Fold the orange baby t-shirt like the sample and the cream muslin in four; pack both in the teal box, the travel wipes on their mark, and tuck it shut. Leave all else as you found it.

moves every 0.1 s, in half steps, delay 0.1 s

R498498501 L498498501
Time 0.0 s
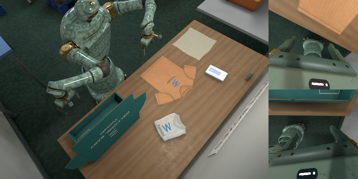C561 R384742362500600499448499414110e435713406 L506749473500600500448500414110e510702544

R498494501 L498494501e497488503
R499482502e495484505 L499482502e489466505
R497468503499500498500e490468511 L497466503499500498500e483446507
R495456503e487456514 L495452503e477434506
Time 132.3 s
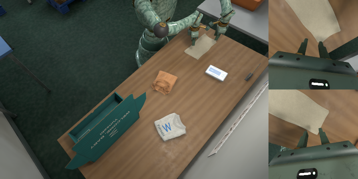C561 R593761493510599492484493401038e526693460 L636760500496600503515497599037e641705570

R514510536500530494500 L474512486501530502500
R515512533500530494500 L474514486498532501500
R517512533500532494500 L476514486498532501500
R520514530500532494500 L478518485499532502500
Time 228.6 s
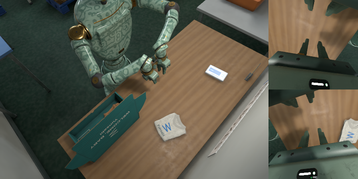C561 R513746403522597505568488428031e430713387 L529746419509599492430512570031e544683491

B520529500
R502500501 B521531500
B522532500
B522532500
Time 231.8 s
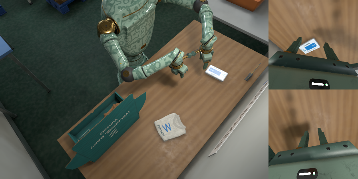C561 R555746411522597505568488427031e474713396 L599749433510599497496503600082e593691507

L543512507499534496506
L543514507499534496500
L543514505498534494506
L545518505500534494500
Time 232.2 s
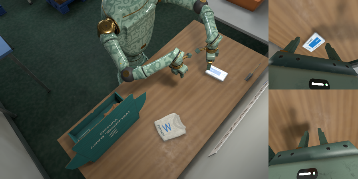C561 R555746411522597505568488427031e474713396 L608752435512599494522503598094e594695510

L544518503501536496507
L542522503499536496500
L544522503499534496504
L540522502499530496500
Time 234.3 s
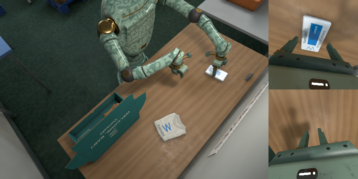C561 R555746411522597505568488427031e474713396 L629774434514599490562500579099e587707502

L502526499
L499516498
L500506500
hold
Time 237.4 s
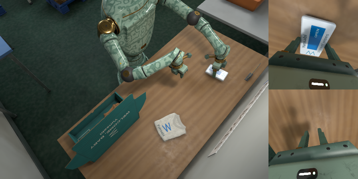C561 R554745411521597506569489428031e474713395 L630777434514598489562500579085e585709500

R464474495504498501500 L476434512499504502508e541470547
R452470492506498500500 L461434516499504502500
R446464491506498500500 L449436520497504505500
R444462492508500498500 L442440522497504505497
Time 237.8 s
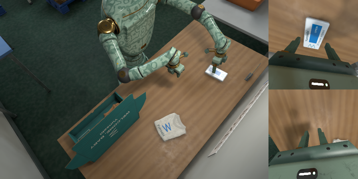C561 R547740410520598508570492429031e468710392 L625765435513598487564502577083e593703510

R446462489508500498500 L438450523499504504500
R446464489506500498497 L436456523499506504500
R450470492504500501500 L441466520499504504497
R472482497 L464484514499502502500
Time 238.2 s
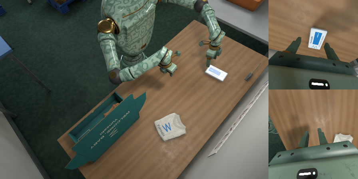C561 R535733407522597513570494429028e456705387 L612753440510598485566505575080e599699520

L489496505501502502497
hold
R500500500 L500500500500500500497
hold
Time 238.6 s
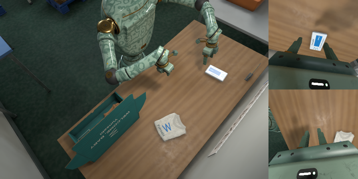C561 R532731407521597514570495429028e454703386 L608751441509598484567506574074e599699522

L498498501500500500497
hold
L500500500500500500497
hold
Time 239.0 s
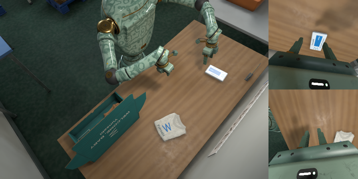C561 R532730407521597514570495429028e453703386 L608751441509598484567506574068e599698522

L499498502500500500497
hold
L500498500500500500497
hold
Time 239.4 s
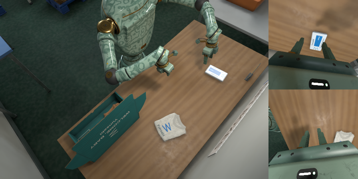C561 R532730407521597514570495429028e453703386 L608751441509598484567506574062e599698522

L498500501500500500512
L504502501
L514506498500498500508
L523510494502498499500
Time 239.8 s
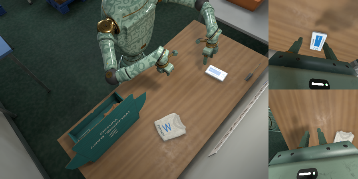C561 R532730407521597514570495429028e454703386 L609751441509598484567506574071e599699522

L533516493503498497510
L541524491503496497500
L544532488503494497510
L544536486503494497500
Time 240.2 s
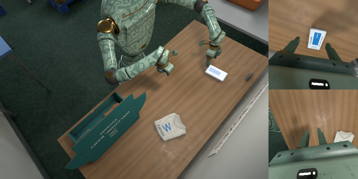C561 R532731407521597514570495429028e454703386 L615755439510599487566504575089e598700518

L542536485503496497503
L536540486504496499500
L532544487
L527548487
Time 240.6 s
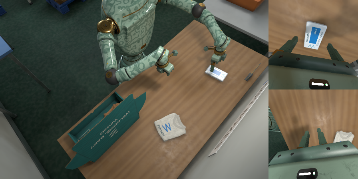C561 R532730407521597514570495429028e454703386 L624764437511599490563501578102e593703509

L524552488500500500500
L516552490
L509546494499500498497
L503538497
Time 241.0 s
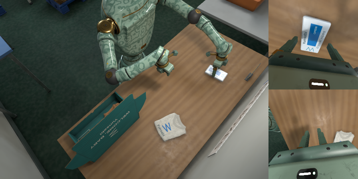C561 R532731407521597514570495429028e454703386 L629775434510599491563501578102e584707499

L500528500e461502461
L499516502e471500468
Le486502487
hold
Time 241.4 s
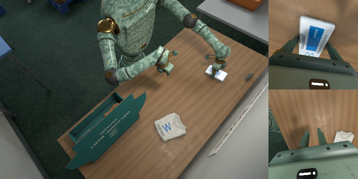C561 R532730407521597514570495429028e453703386 L629781434511599491563500578099e577708491

hold
L498498501500500500497e506504507
Le506504507
L501498502500500500497
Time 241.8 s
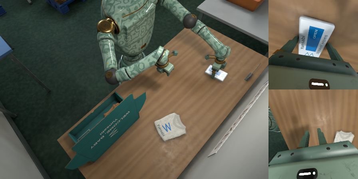C561 R532731407521597514570495429028e453703386 L629781434511599491563500578097e577708492

hold
L500498500500500500497
hold
L498500501500500500497
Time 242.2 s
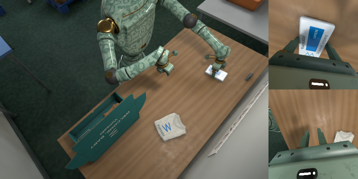C561 R532731407521597514570495429028e453703386 L629781435511599491563500578091e577708492

hold
L500500500500500500497
L500498500e503502503
L500498500500500500497
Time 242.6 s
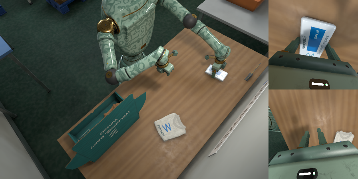C561 R532731407521597514570495429028e453703386 L629782434511599491563500578085e577708492

hold
hold
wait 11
L500494500
L499488498
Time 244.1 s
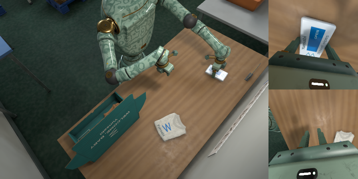C561 R532731407521597514570495429028e453703386 L629781434511599491563500578085e577708492

L498480499500498500500e517500516
L496476501e532506535
L497474505
L497476505
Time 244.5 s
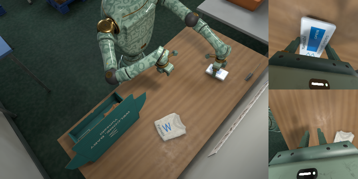C561 R532731407521597514570495429028e453703386 L629777434511599491562500578085e581708495

L497478503
L497484503
hold
L498496501
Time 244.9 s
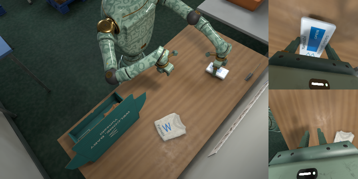C561 R532730407521597514570495429028e453703386 L629774435511599491562500578085e585708500

hold
hold
R494496500500500500497 L493492504
R487492499502500499500 L483486507
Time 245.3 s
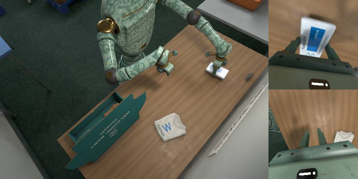C561 R532731407521597514570495429028e453703386 L628774434511599491562500578085e585708500

R479488499 L472478511500502500500
R472486497502500499503 L460470515
R468484496504500499500 L453464517500502500500
R466484497504498499500 L445464519
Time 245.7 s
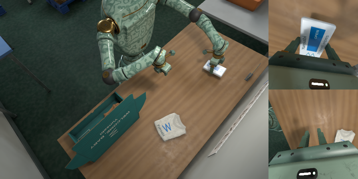C561 R528729406521597515570496429028e450702385 L623769436511599491563500578085e590710508

R464482497504498499500 L441466520500504500500
R464482497504500499500 L439468518
R466482497 L438470516501504502500
R466482497502500501500 L436470515
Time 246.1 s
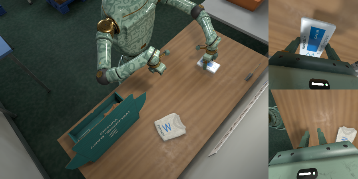C561 R520725405522596518570497429028e442700385 L610762440512599490565500576085e594710516

R466482497502500501500 L434472515502504501500
R466482497504500499500 L434474515
R468482496 L433478513
R468482496502500499500 L433480511501504502500
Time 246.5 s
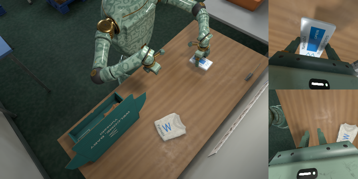C561 R513721404523595520570499429028e435697385 L596756443511599491566499575085e596708520

R468484496502500499500 L433482511
R468484498504500499500 L435484511500504500500
R470484496 L432484510
R470484496 L432486508
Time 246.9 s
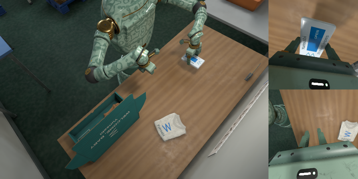C561 R506717403523595522570500429028e428695385 L582753445511599490568500573085e597706519

R470486496502498501500 L430488508502504501500
R470486497504498499497 L432488508
R472488497 L439490506500504500500
R477490498 L445494504
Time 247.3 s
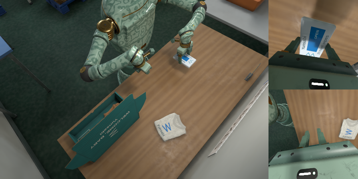C561 R500714402524594524571500429025e421693386 L567751447510599491570499572085e596703515

R483490498 L457496503
R489494499502500501500 L471498501501502502500
R494496500 L486498502
hold
